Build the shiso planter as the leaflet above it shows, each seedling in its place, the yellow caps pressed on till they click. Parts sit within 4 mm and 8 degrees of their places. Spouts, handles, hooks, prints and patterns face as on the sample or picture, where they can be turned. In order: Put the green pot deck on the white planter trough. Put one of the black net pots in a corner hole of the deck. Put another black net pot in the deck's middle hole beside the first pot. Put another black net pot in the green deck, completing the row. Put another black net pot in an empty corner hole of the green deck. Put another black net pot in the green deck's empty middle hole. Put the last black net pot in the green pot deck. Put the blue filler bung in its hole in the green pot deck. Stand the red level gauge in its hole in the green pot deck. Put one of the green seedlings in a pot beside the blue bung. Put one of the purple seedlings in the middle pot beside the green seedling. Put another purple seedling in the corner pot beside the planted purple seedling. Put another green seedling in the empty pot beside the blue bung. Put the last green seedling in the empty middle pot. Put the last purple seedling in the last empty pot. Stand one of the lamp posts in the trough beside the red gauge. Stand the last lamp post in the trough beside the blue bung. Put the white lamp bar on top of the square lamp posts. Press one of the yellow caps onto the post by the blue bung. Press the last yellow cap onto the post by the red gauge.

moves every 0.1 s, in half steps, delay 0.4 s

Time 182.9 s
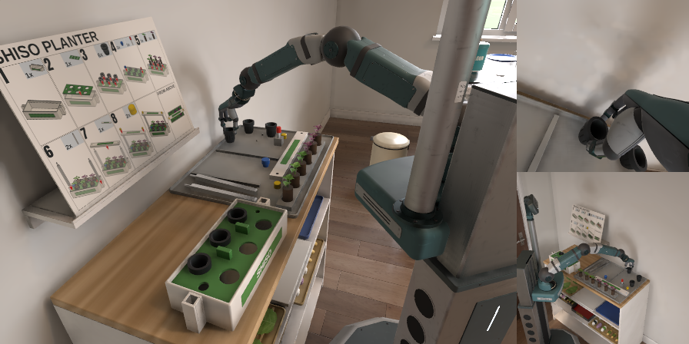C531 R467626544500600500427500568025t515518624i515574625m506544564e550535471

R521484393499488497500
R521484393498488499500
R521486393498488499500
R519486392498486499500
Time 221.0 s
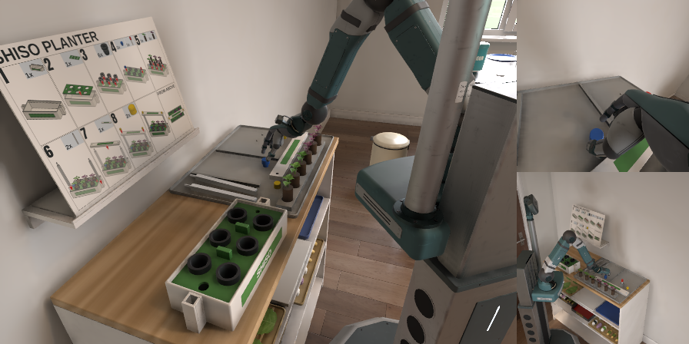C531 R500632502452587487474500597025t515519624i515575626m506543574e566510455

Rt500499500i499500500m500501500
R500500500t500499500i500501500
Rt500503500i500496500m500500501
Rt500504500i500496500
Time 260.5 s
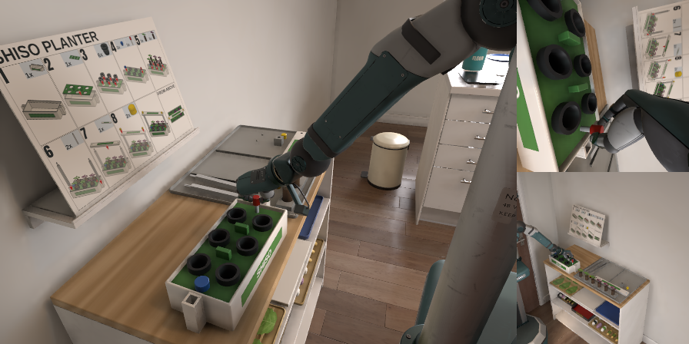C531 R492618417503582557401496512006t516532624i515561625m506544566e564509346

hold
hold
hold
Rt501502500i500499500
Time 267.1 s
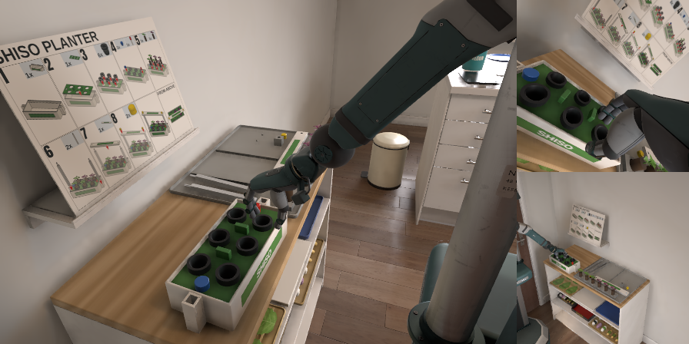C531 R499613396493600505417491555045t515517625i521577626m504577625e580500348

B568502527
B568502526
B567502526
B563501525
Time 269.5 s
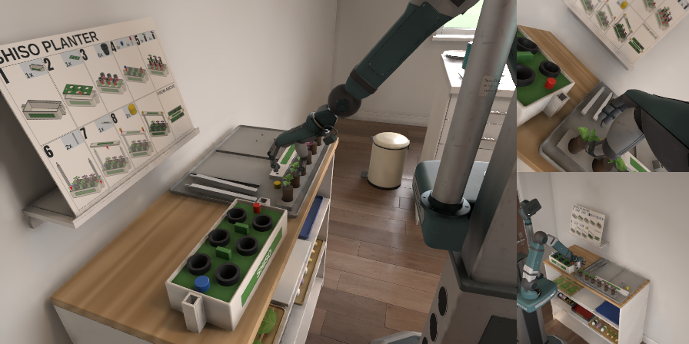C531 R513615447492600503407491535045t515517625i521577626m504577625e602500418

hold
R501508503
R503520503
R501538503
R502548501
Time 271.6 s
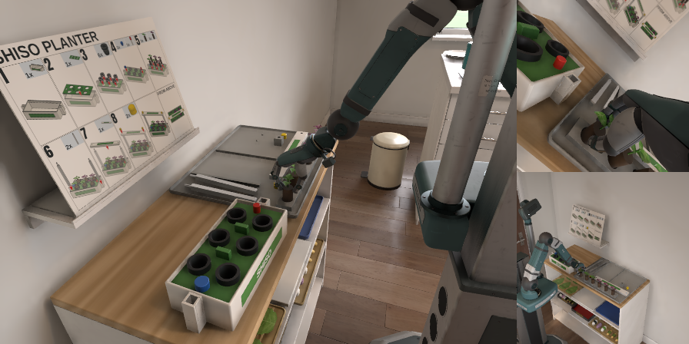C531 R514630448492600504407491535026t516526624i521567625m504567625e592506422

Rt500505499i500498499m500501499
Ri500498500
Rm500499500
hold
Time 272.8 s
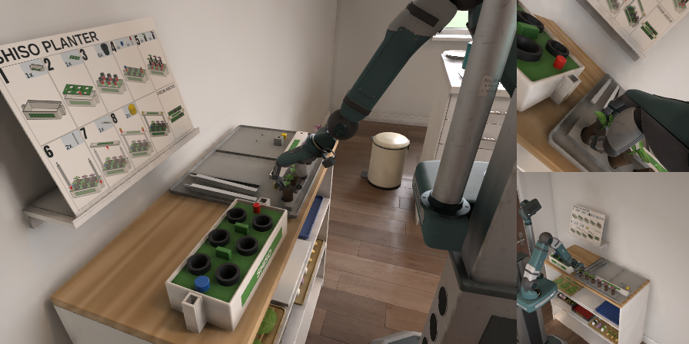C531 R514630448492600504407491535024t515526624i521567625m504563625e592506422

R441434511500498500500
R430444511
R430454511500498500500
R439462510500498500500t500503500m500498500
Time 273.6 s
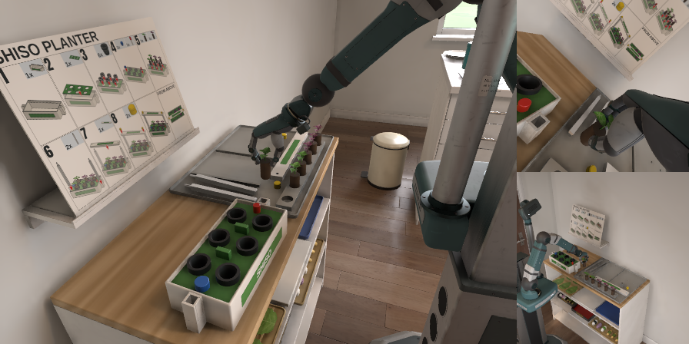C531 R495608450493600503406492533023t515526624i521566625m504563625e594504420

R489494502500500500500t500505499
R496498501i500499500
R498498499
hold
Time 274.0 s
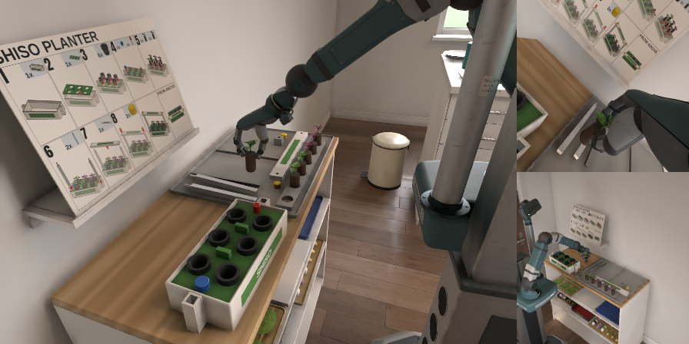C531 R488604452492600503406491532022t515527624i521566625m504563625e591506420

hold
hold
B498500499
B491500497
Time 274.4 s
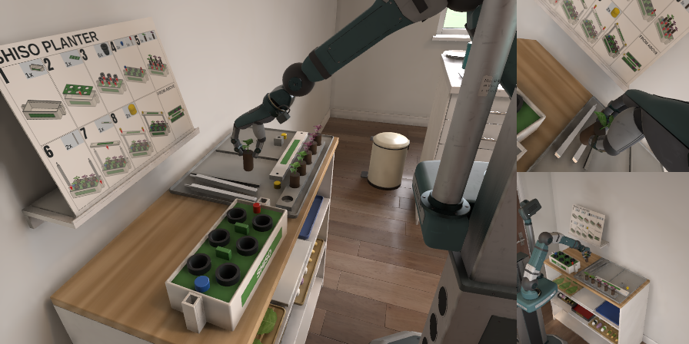C531 R487603452492600503406491532022t515527624i521566625m504562625e591507420

B481500494
B471500491
B462500488
B454501485
B447501482
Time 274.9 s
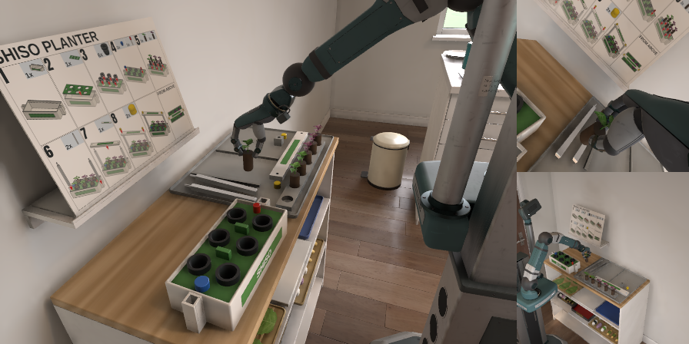C531 R487603451492600503406491533021t515527624i521565625m504562625e590507417

B441501482
B437501482
B434501480
R501500503 B432501479
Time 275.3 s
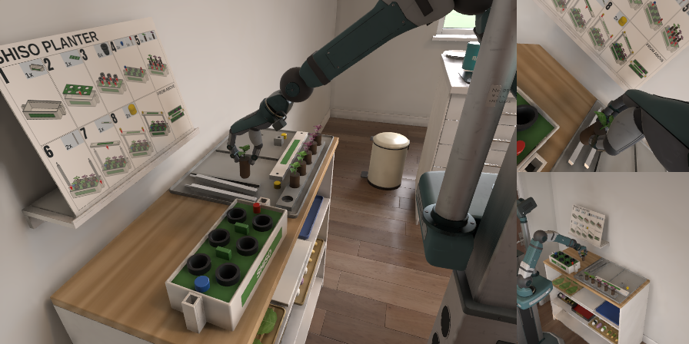C531 R485603441492600503407491536021t515527624i521565625m504562625e587507405

B431502478
B433502479
B435501481
R500498500 B440501484
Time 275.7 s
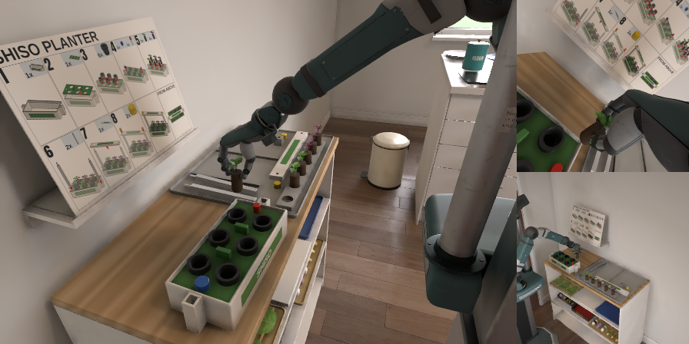C531 R480603423492600504409491541021t515527624i521565625m504562625e580507382

B445501483
R500500500 B452501485
B460501488
B469501491
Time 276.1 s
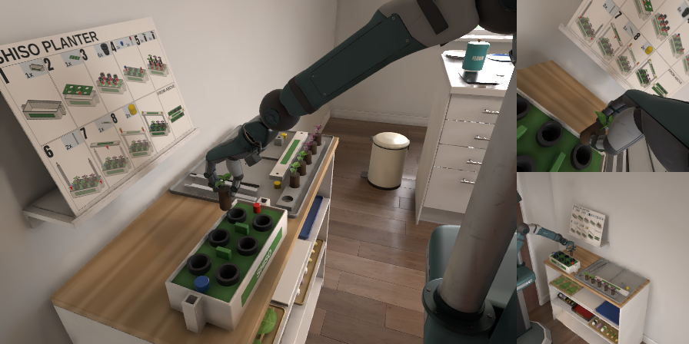C531 R474603405492600504412491547021t515527624i521565625m504562625e571507357

B478500494
B488500498
hold
hold
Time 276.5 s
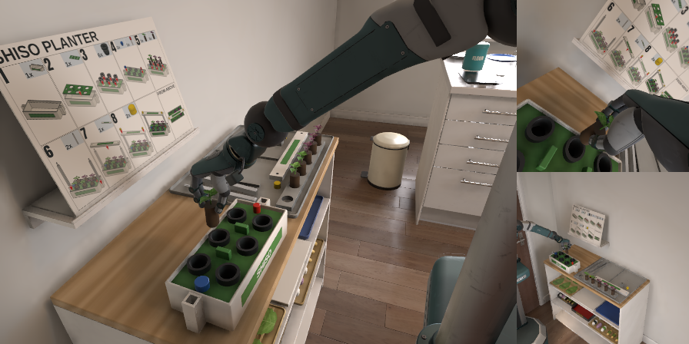C531 R469603392493600505414491551021t515527624i521565625m504562625e564507340

hold
hold
hold
hold
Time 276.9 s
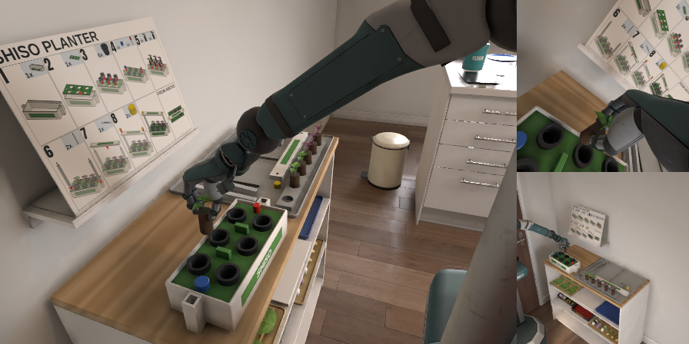C531 R467603387493600505415491552021t515527624i521565625m504562625e561507334

R498500493500498500500
R496500482
R490502467500494500500
R486504455500492500500
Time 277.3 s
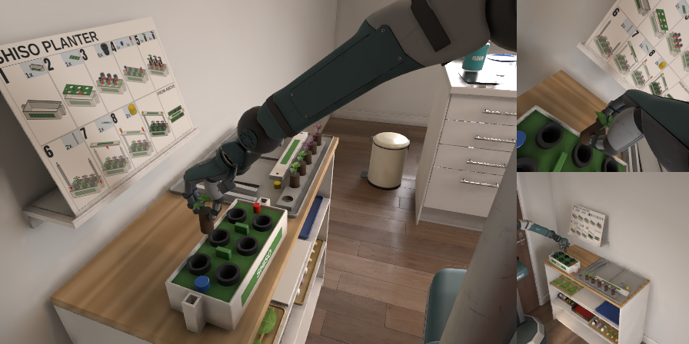C531 R467603388493600505415491552021t515527624i521565625m504562625e562507335

R486506450500490500500
R488510451500490500500
R490516462
R493520476500496500500
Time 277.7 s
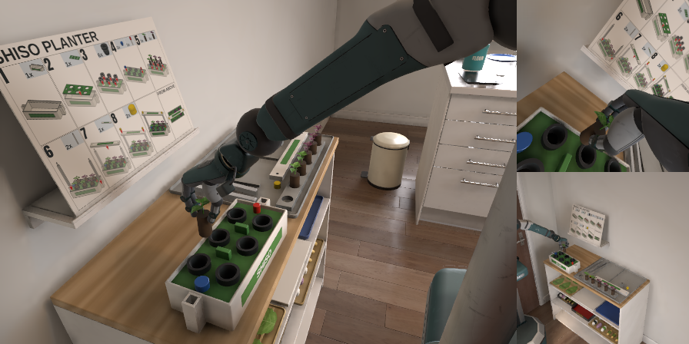C531 R466603384492600504414491550021t515527624i521565625m504562625e561506333

R496516488
R498510495
R501506498
hold
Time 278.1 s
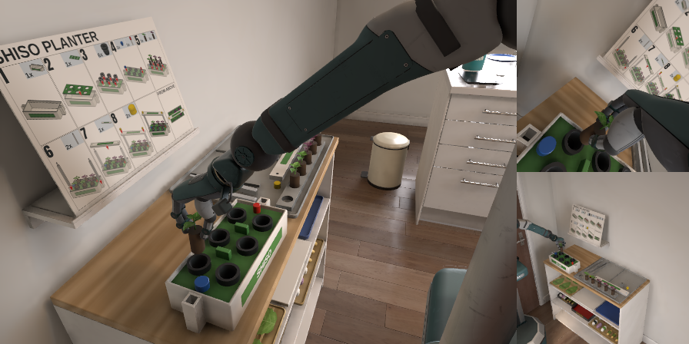C531 R464606374492600504411491544021t515527624i521565625m504562625e560506330

R500500500
hold
hold
R503508499
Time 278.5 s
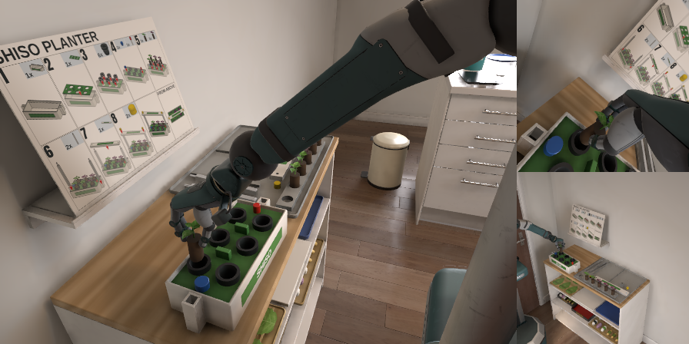C531 R463609373492600504410491543021t515527624i521565625m504562625e559507331

R503518497
R503528499
R501536498500500500500
R501536498
R500530500
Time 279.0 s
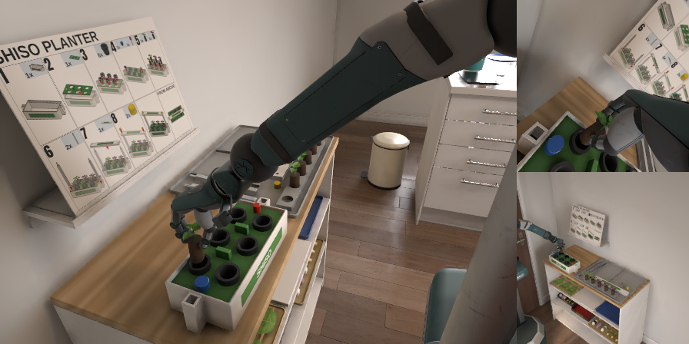C531 R464610373492600504410491543021t515527624i521565625m504562625e559507331

R500522500
R500512500
R501504498
R503502499
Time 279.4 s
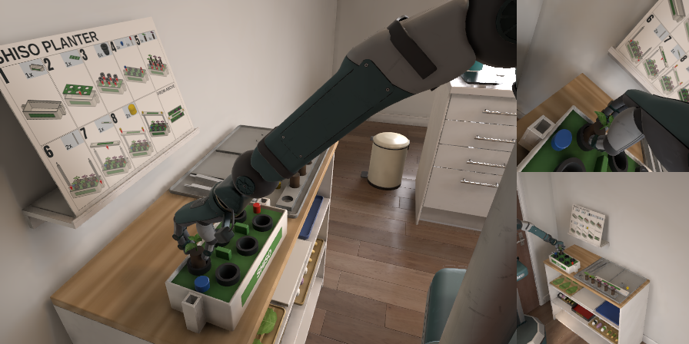C531 R464617373492600504410491543021t515527624i521565625m504562625e556509332

hold
hold
Rt500503499
Rt500501500m500499500
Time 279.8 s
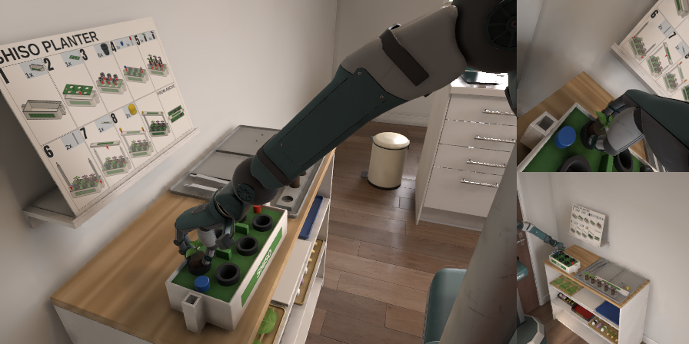C531 R464620373492600504410491543021t515527624i521565625m504562625e554511333

Rt500499500i500501500m500501500
Rt500497500i500504500m500503500
Rt500496500i500505500m500505500
Ri500502500
Ri500501500m500506500
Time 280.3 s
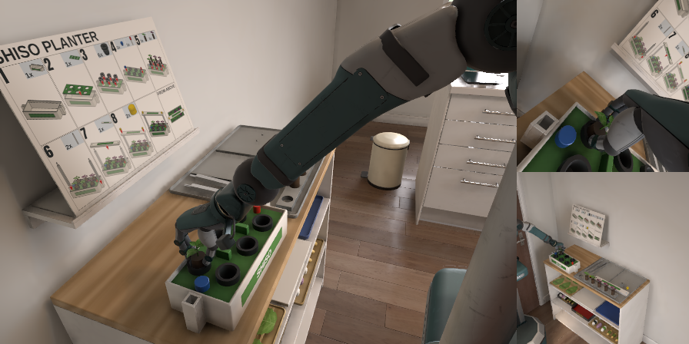C531 R464620373492600504410491543022t515527624i521565625m504562625e554511333

hold
Ri500501500
hold
hold
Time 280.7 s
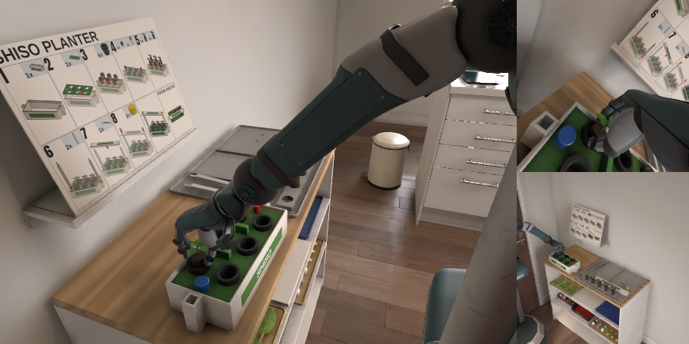C531 R464620373492600504410491543030t515523624i521569625m504567625e554511333

hold
R500490500
R500480500t500494500i500507500m500506500
R500462500
R503448499
R510450497
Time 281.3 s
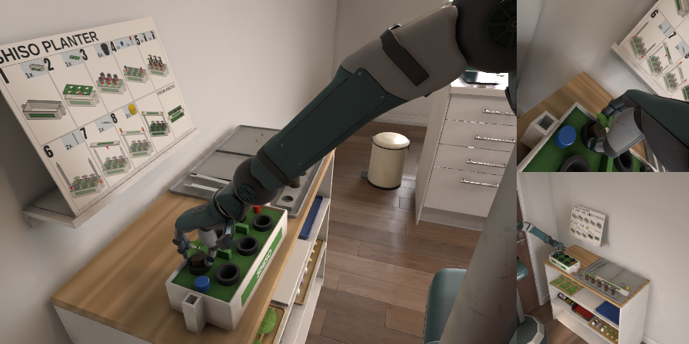C531 R464620373492600504410491543033t515523624i521570625m504571625e554511333

R519460494
R535478491500502500500
R547492487
R544500488500502500500
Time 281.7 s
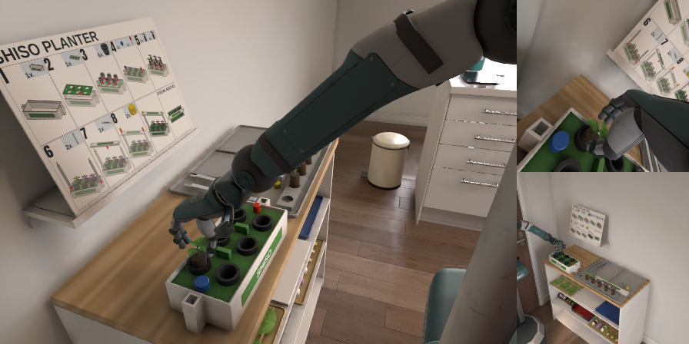C531 R464611373492600504410491543044t515517624i521577625m504576625e559507330

R535504491
R522504493
R512502496
R507500498
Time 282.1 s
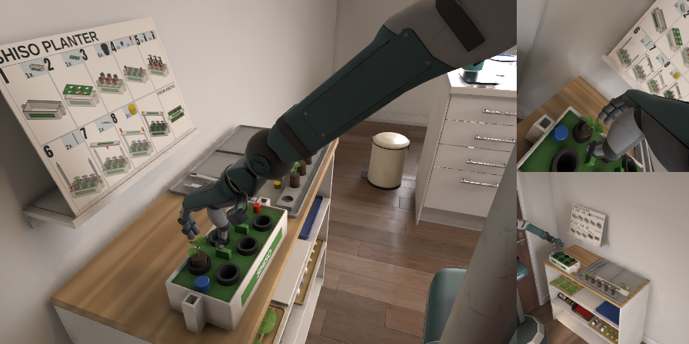C531 R472607370492600504411491544045t515517624i521577625m504577625e566502328

hold
R502500501
hold
hold
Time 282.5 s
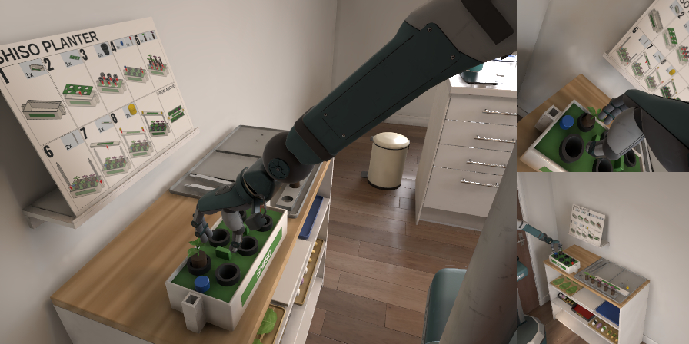C531 R476607369492600504411491545045t515517624i521577625m504577625e568501327

hold
B504500501
B510500501
B517500502
B524500503
B531500503
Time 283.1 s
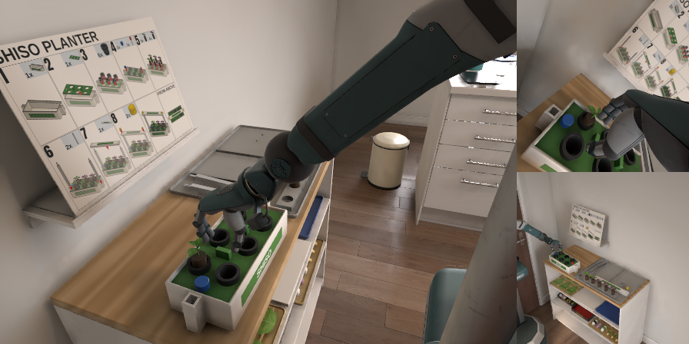C531 R477607369492600504411491545045t515517624i521577625m504577625e568501327

B537500504
B544500505
B549500505
B554500505
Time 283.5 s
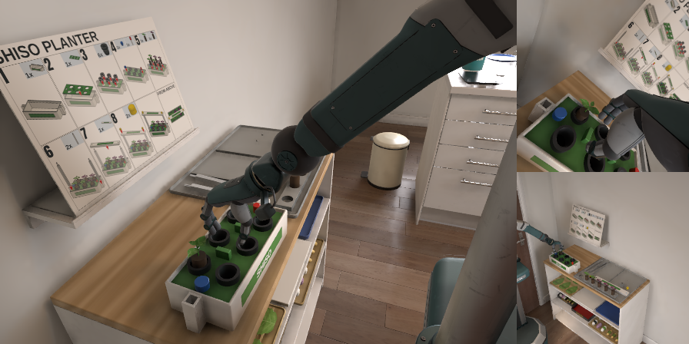C531 R481607378492600504411491544045t515517624i521577625m504577625e573501336

B558500506
B562501507
B566501507
B569500506
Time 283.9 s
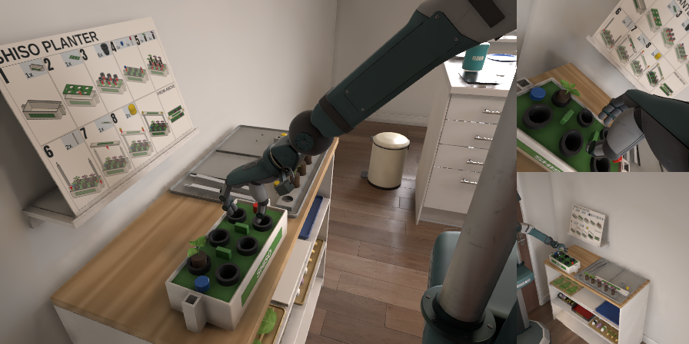C531 R488607392492600504410491543045t515517624i521577625m504577625e579501349

B570500505
B571501508
B572501508
B572501506
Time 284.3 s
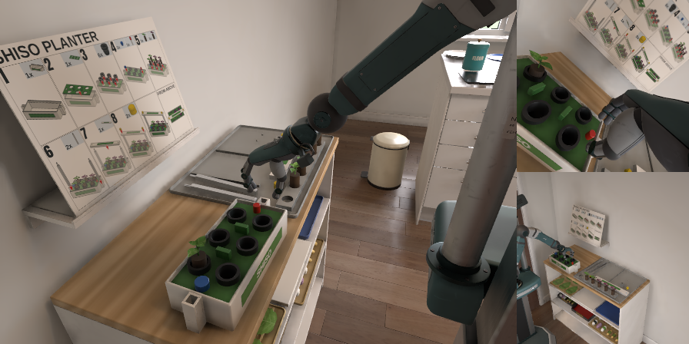C531 R500607418492600504409491541045t515517624i521577625m504577625e594501379

B571500505
B570500506
B567500507
B564501508
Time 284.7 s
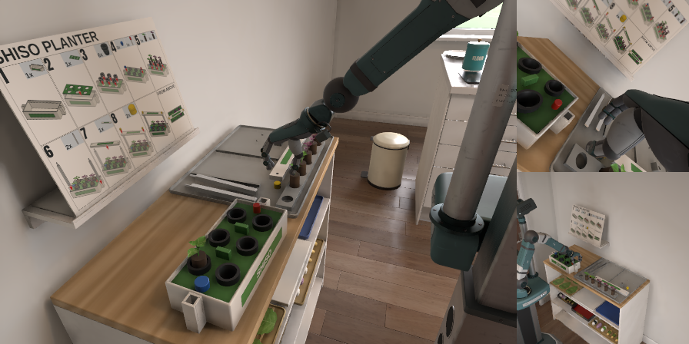C531 R512607444492600504408491539045t515517624i521577625m504577625e606501407

B561501507
B557500504
B552500503
B547500505
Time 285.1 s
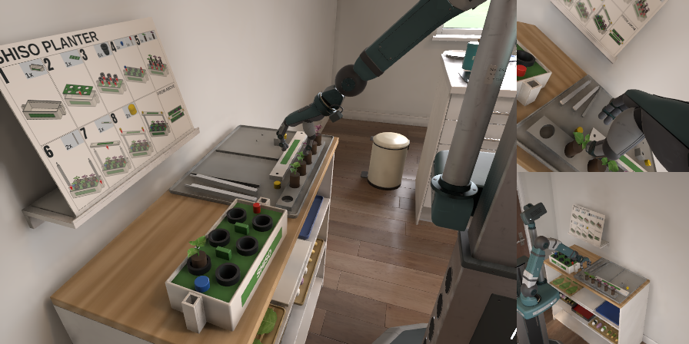C531 R521607466492600504408491538045t515517624i521577625m504577625e614501427

B541500505
B534500503
B528500503
B521500503
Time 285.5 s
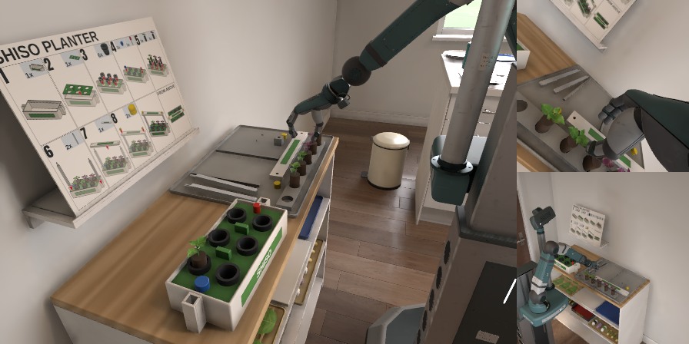C531 R530607488492600503407491536045t515517624i521577625m504577625e625501455

B514500502
B507500500
hold
hold
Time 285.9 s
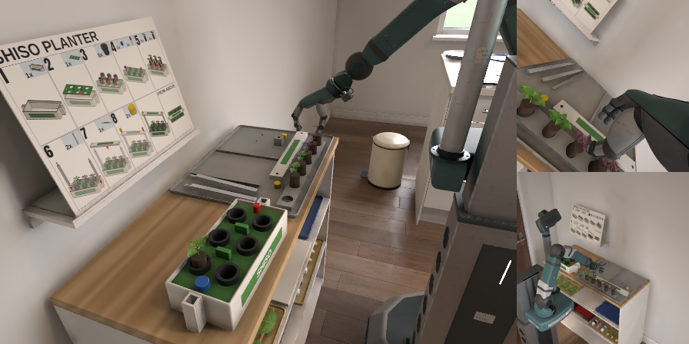C531 R534607498492600503407491535045t515517624i521577625m504577625e629501464

hold
R499504497
R495512496
R493522495500498500500
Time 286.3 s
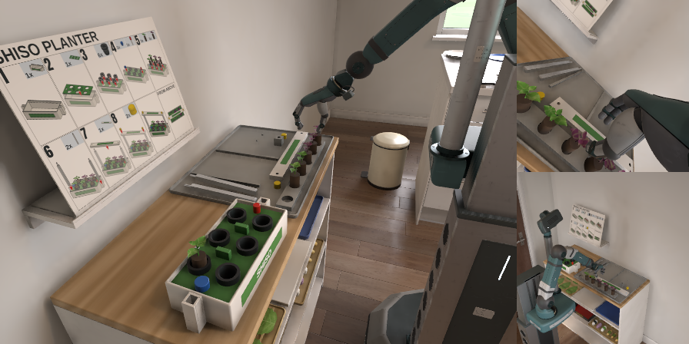C531 R535607500492600503407491535045t515517624i521577625m504577625e630501468

R493530495
R497530497
R499526497
R501516498
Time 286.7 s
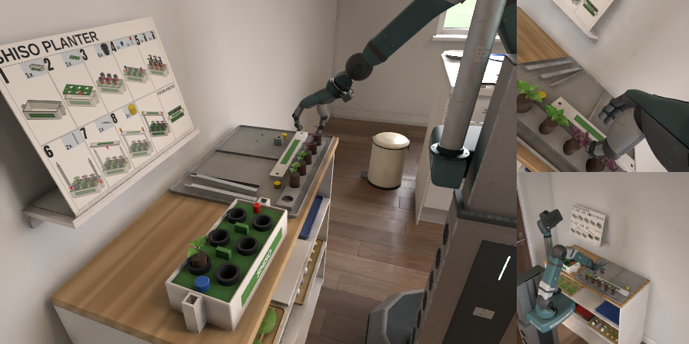C531 R534609500492600503407491535045t515517624i521577625m504577625e629501468

R501510498
R500504500
hold
hold
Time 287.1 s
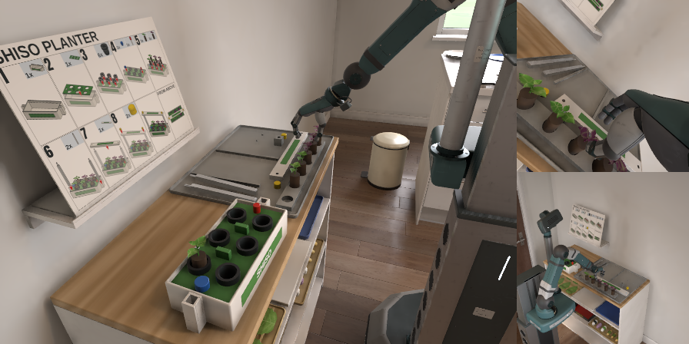C531 R533615499492600503406491534045t515517624i521577625m504577625e625504469

R503508503
R505520504
R503536503
R501548503
R501546503
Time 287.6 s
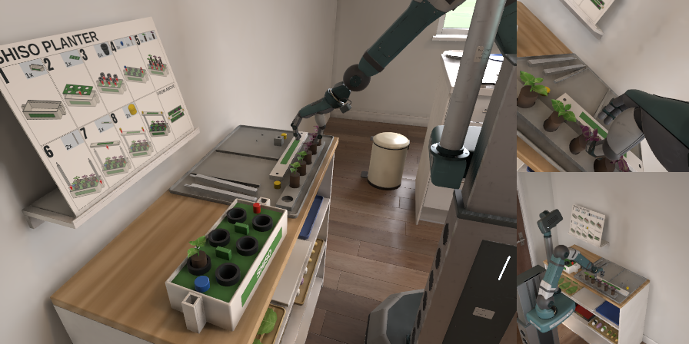C531 R533616499492600503406491534045t515517624i521577625m504577625e624505470

R502538501t500505500i500496500m500495500
R502526501
R500514500t500505500i500496500m500495500
R500506500t500504500i500496500m500497500
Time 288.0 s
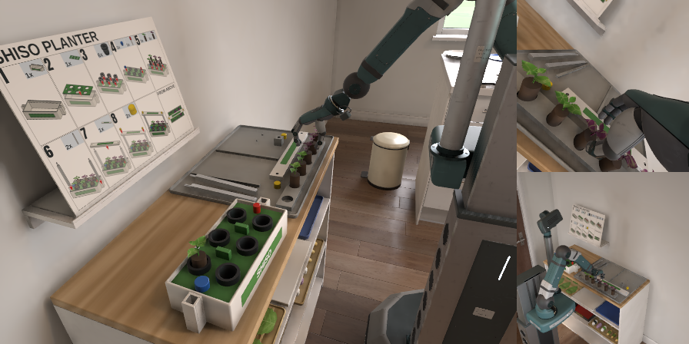C531 R534625500492600503406491534045t515517624i521577625m504577625e619508472

Rt500501500i500500501m500499500
Rt500504499i500498500m500498499
Rt500501500i500499500m500499500
Rt500504499i500497499m500498499
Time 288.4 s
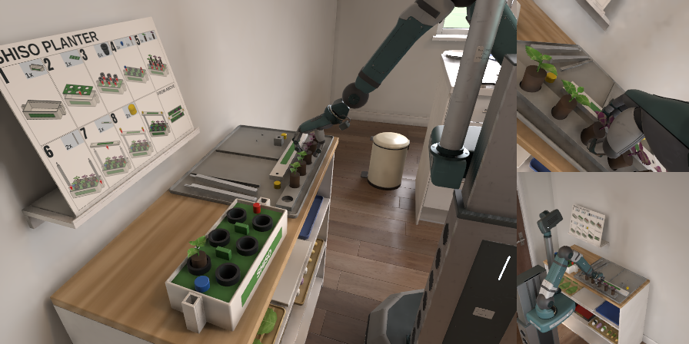C531 R534630500492600504406491534036t515521624i521573625m504572625e617510473

Rt500503500i500496500m500496500
Rm500496500
Rt500502501i500497501m500496501
Rt500498500i500501500m500496500
Rt499500500i500499500m501500500
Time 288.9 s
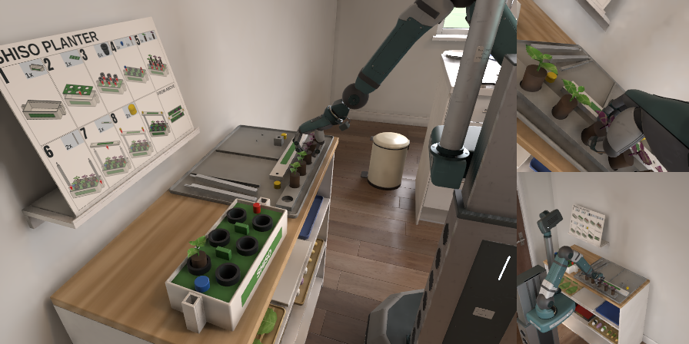C531 R534630500492600504406491534027t515526624i521569625m504568625e617510473

Rt500505499i500497499m500500499
Rt500505499
hold
Rm500499500
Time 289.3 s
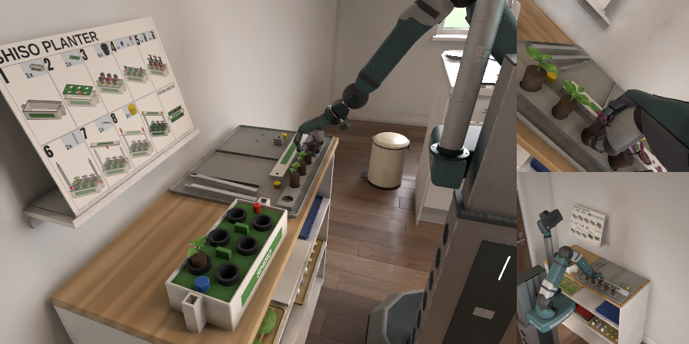C531 R534630500492600504407491534026t515525624i521568625m504565626e617510473

hold
hold
R500490500
R500478500
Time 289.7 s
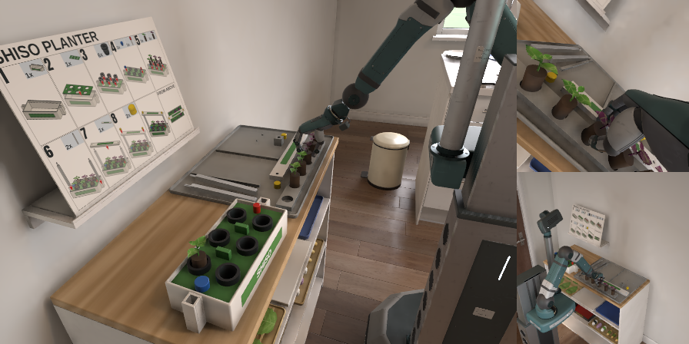C531 R534630500492600504406491534024t515527624i521567625m504566625e617510473

R497458501
R496440501
R484426503
R471424503
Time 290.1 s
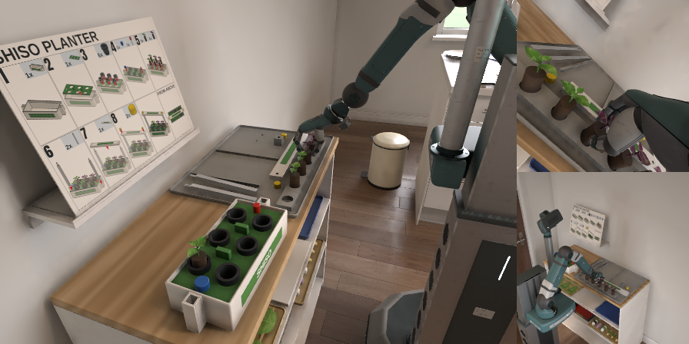C531 R534628500492600504406491534024t515527624i521567625m504566625e617510472

R463436504
R460450505500498500500
R463464504
R470474502
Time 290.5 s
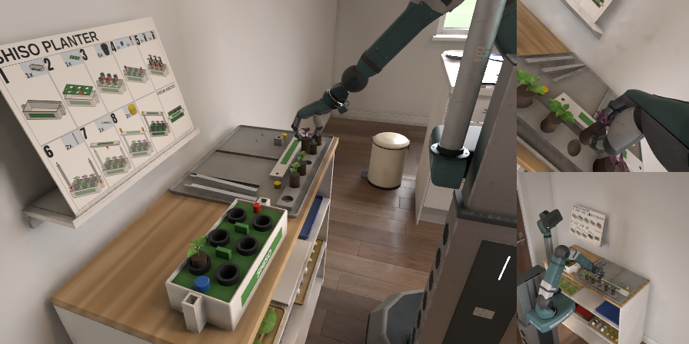C531 R530613500492600503406491534023t515528624i521567625m504566625e625504470

R480482502
R489490502t501502500m500499500
hold
R498500499
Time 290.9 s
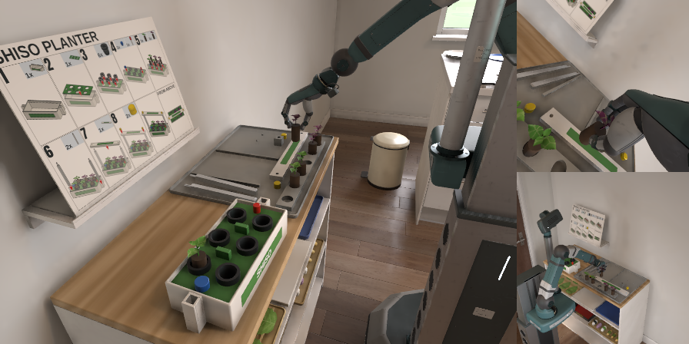C531 R522604501492600503406491533023t515528624i521567625m504566625e624505469

Rt501503500i500498500
Rm500499500
Ri500497500
Rt500504499m500498499
